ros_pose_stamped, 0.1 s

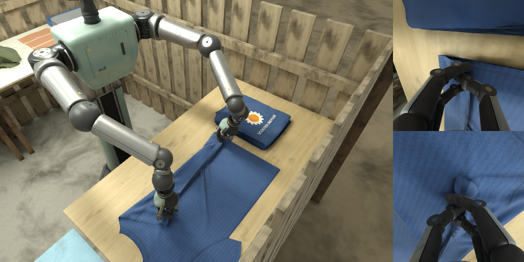R 672 -188 35, 0 0 -100, -80 -61 1, 0, tips 0 5 141, 23 -14 139, 0 18 152, -23 -14 139. L 555 267 35, -37 -3 -93, 93 9 -37, 0, tips 0 3 141, 23 13 139, 0 -11 150, -23 12 139. Base. Camera 1139 -469 1056, -50 48 -72, 71 71 -2
right_pose: {position: {x: 0.6718, y: -0.1877, z: 0.0348}, orientation: {x: 0.896, y: -0.444, z: -0.001, w: 0.003}}
right_gripper: {position: 0.0000}
right_thumb: {thumb_x: 0.0000, thumb_y: 0.0050, thumb_z: 0.1413}
right_index: {index_x: 0.0230, index_y: -0.0141, index_z: 0.1389}
right_middle: {middle_x: 0.0000, middle_y: 0.0179, middle_z: 0.1521}
right_ring: {ring_x: -0.0230, ring_y: -0.0143, ring_z: 0.1389}
left_pose: {position: {x: 0.5546, y: 0.2667, z: 0.0352}, orientation: {x: -0.662, y: -0.725, z: 0.137, w: 0.129}}
left_gripper: {position: 0.0000}
left_thumb: {thumb_x: 0.0000, thumb_y: 0.0027, thumb_z: 0.1412}
left_index: {index_x: 0.0230, index_y: 0.0132, index_z: 0.1393}
left_middle: {middle_x: 0.0000, middle_y: -0.0110, middle_z: 0.1499}
left_ring: {ring_x: -0.0230, ring_y: 0.0120, ring_z: 0.1393}
base: {forward: 0.0000, left: 0.0000, turn_left: 0.000}

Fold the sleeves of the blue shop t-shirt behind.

right_pose: {position: {x: 0.6719, y: -0.1878, z: 0.0348}, orientation: {x: 0.896, y: -0.444, z: -0.001, w: 0.003}}
right_gripper: {position: 0.0002}
right_thumb: {thumb_x: 0.0000, thumb_y: 0.0221, thumb_z: 0.1278}
right_index: {index_x: 0.0230, index_y: -0.0137, index_z: 0.1383}
right_middle: {middle_x: 0.0000, middle_y: -0.0170, middle_z: 0.1369}
right_ring: {ring_x: -0.0230, ring_y: -0.0144, ring_z: 0.1389}
left_pose: {position: {x: 0.5547, y: 0.2668, z: 0.0353}, orientation: {x: -0.662, y: -0.726, z: 0.137, w: 0.129}}
left_thumb: {thumb_x: 0.0000, thumb_y: 0.0237, thumb_z: 0.1462}
left_index: {index_x: 0.0230, index_y: 0.0125, index_z: 0.1390}
left_middle: {middle_x: 0.0000, middle_y: 0.0150, middle_z: 0.1369}
left_ring: {ring_x: -0.0230, ring_y: 0.0125, ring_z: 0.1388}
